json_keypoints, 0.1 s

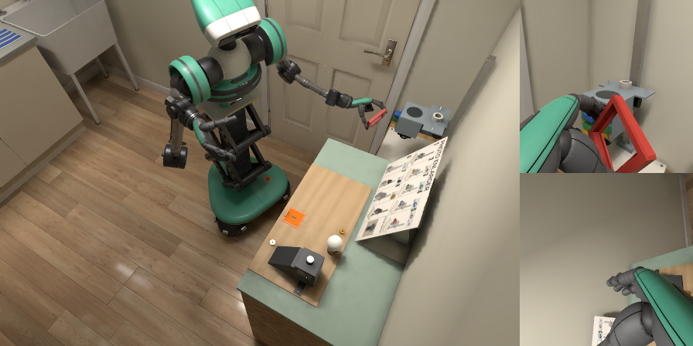R 473 -303 1317, 74 65 16, 64 -63 -43, 96, tips 15 -12 123, 21 106 124, 4 106 125, -13 107 122, -28 104 102. L 512 448 932, 76 12 -64, -17 -91 -37, 89, tips 15 6 124, 23 -98 125, 6 -98 125, -10 -42 56, -22 -42 51. Base. Camera 1075 -643 2064, -48 35 -81, 63 77 -4
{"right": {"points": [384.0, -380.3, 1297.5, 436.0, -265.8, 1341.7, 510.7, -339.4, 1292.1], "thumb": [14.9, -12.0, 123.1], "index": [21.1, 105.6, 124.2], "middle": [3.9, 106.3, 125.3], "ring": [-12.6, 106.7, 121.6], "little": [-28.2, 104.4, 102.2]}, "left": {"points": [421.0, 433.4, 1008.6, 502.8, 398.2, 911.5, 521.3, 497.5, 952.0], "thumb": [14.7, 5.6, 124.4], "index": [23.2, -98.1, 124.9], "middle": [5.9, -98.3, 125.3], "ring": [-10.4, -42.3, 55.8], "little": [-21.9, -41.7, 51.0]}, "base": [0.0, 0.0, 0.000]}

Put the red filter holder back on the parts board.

{"right": {"points": [384.1, -380.1, 1297.5, 436.1, -265.7, 1341.7, 510.8, -339.2, 1292.1]}, "left": {"points": [434.9, 412.7, 1026.7, 507.2, 383.5, 924.0, 534.3, 464.9, 963.2], "thumb": [16.1, -33.5, 124.4], "index": [22.0, -76.2, 125.9], "middle": [5.5, -78.4, 124.3], "ring": [-10.6, -42.6, 55.5], "little": [-21.5, -41.7, 50.9]}, "base": [-0.1, -0.1, 0.000]}
